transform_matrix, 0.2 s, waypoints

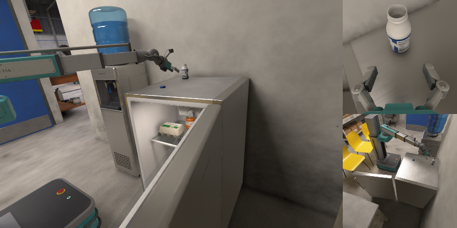R 910 -445 913, 71 -36 -60, -46 -89 0, 70. Camera -60 -1059 1036, 77 54 -34, 55 -83 -10
matrix: 0.537 -0.457 0.709 0.910 -0.277 -0.889 -0.364 -0.445 0.797 -0.001 -0.604 0.913; gripper: 0.070

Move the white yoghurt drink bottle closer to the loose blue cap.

matrix: 0.546 -0.461 0.699 0.948 -0.279 -0.887 -0.367 -0.464 0.790 0.005 -0.614 0.910
